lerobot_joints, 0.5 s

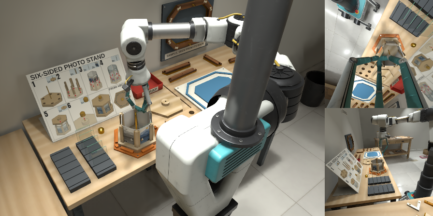R joints 83 44 -86 104 -99 96 -118, 472 -160 219, 0 -11 -99, 100 -4 1, 0, tips 0 -5 199, 4 4 199, -4 4 199. Torso joints 457. Camera -220 324 937, 59 -49 -64, -62 -78 3
{"j1.pos": 83.3, "j2.pos": 44.2, "j3.pos": -85.7, "j4.pos": 103.9, "j5.pos": -98.5, "j6.pos": 96.2, "j7.pos": -118.5, "grip.pos": 0, "thumb_x.pos": 0.0, "thumb_y.pos": -5.3, "thumb_z.pos": 199.3, "index_x.pos": 4.0, "index_y.pos": 4.3, "index_z.pos": 199.4, "middle_x.pos": -4.3, "middle_y.pos": 4.2, "middle_z.pos": 199.1, "t1.pos": 457.2}

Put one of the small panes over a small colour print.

{"j1.pos": 82.6, "j2.pos": 43.7, "j3.pos": -86.0, "j4.pos": 103.2, "j5.pos": -99.2, "j6.pos": 95.5, "j7.pos": -119.0, "grip.pos": 11, "thumb_x.pos": 0.0, "thumb_y.pos": 12.5, "thumb_z.pos": 192.6, "index_x.pos": -15.9, "index_y.pos": -8.9, "index_z.pos": 189.6, "middle_x.pos": 13.8, "middle_y.pos": -8.8, "middle_z.pos": 190.1, "t1.pos": 457.2}
